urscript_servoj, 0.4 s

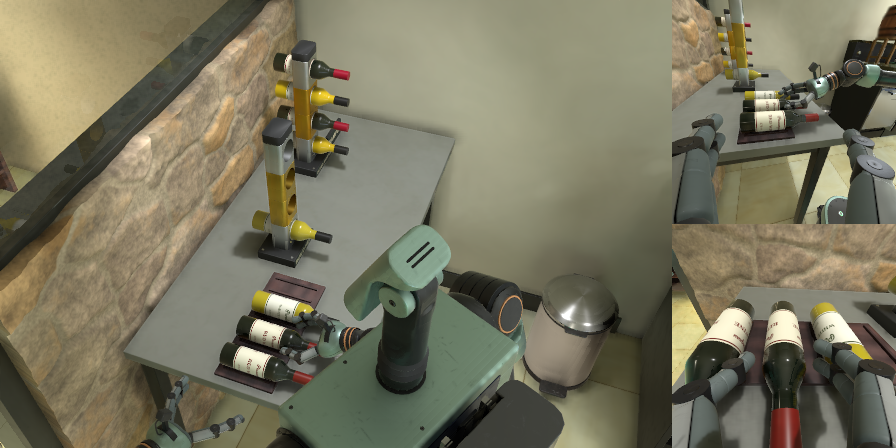R joints -23 1 115 39 -34 41, 488 -159 60, 85 35 -40, 42 -90 10, 64, tips 0 -41 145, 12 40 147, -12 40 147. L joints -4 19 101 96 -77 10, 442 107 134, 20 -96 -19, -98 -20 1, 126, tips 0 75 145, 12 -74 147, -12 -74 147. Torso joints 690. Base. Camera -246 413 1327, 51 -50 -70, -70 -72 0
servoj([-0.3993, 0.0164, 2.0065, 0.6890, -0.5864, 0.7132]) # right
rq_move(126) # right
set_thumb([0.000, -0.041, 0.145]) # right
set_index([0.012, 0.040, 0.147]) # right
set_middle([-0.012, 0.040, 0.147]) # right
servoj([-0.0699, 0.3288, 1.7546, 1.6746, -1.3382, 0.1687]) # left
rq_move(0) # left
set_thumb([0.000, 0.075, 0.145]) # left
set_index([0.012, -0.074, 0.147]) # left
set_middle([-0.012, -0.074, 0.147]) # left
set_torso([0.690])
set_base([0.000, 0.000, 0.0000])

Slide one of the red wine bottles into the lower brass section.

servoj([-0.3491, -0.0105, 1.8876, 0.7459, -0.5418, 0.6156]) # right
rq_move(157) # right
set_thumb([0.000, -0.033, 0.145]) # right
set_index([0.012, 0.032, 0.147]) # right
set_middle([-0.012, 0.032, 0.147]) # right
servoj([-0.0711, 0.3296, 1.7558, 1.6756, -1.3378, 0.1683]) # left
set_base([0.000, 0.000, 0.0001])
